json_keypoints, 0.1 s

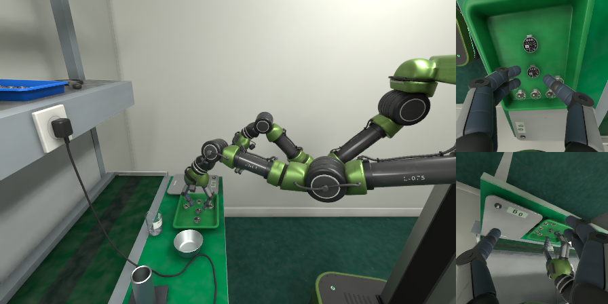R 715 -180 120, 35 36 -87, -71 71 0, 105, tips 0 -61 146, 12 60 147, -12 60 147. L 807 20 44, -4 0 -100, 100 -1 -4, 35, tips 0 27 145, 12 -26 146, -12 -26 146. Camera 620 667 554, 12 -91 -40, -99 -14 4
{"right": {"points": [673.1, -222.7, 223.8, 759.4, -224.0, 119.7, 671.1, -135.8, 120.2], "thumb": [0.0, -61.5, 145.7], "index": [11.5, 60.3, 146.7], "middle": [-11.5, 60.3, 146.7]}, "left": {"points": [811.0, 20.0, 164.3, 834.3, 19.9, 43.4, 779.1, 20.4, 45.4], "thumb": [0.0, 26.6, 145.5], "index": [11.5, -25.7, 146.3], "middle": [-11.5, -25.7, 146.3]}}

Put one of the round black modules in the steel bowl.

{"right": {"points": [673.1, -222.7, 223.5, 759.4, -224.0, 119.3, 671.0, -135.7, 119.9], "thumb": [0.0, -61.8, 145.6], "index": [11.5, 60.7, 146.7], "middle": [-11.5, 60.7, 146.7]}, "left": {"points": [812.9, 19.1, 139.1, 836.3, 19.1, 18.2, 781.2, 19.6, 20.1], "thumb": [0.0, 26.2, 145.7], "index": [11.5, -25.8, 146.2], "middle": [-11.5, -25.8, 146.2]}}
